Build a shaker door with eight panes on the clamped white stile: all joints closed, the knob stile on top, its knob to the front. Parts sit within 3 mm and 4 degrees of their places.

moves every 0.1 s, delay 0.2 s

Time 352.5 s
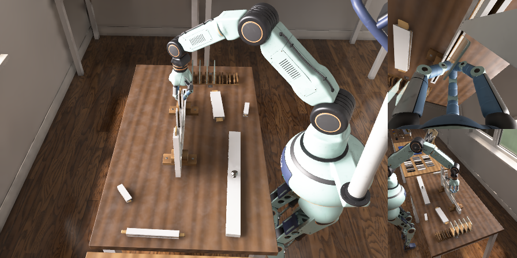C546 R490732523500600498400500502000t500490646i505504645m495504646e553625485

R500504499
R500504499
R500504499
R500503498
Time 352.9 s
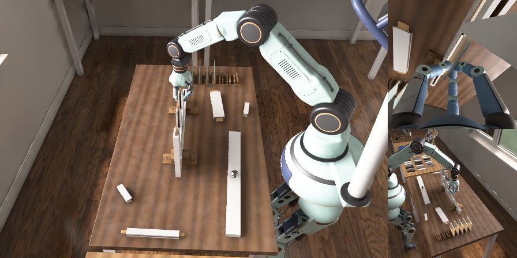C546 R490733522501600496400501502000t500490646i505505645m495504646e552626486

R500501497
R500500496
R500499495
R500500496
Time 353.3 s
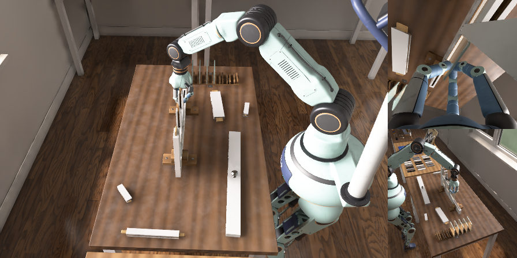C546 R490734521501600496400501502000t500490646i505505645m495504646e552626485

R500501499
R500502500
hold
hold
